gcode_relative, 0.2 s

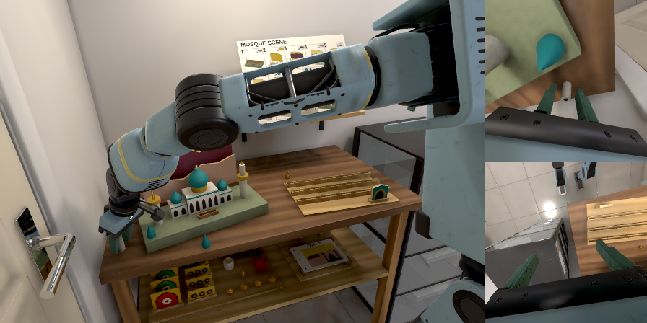R 341 -132 279, 0 0 -100, 0 100 0, 110. L 343 794 21, 19 28 -94, -82 57 1, 36. Base. Camera -337 633 513, 88 -23 -41, -28 -96 -5

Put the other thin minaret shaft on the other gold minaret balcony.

T2 G91 G1 X0.3 Y-0.1 Z-0.3 A0.0 B0.0 C0.0 S0.0
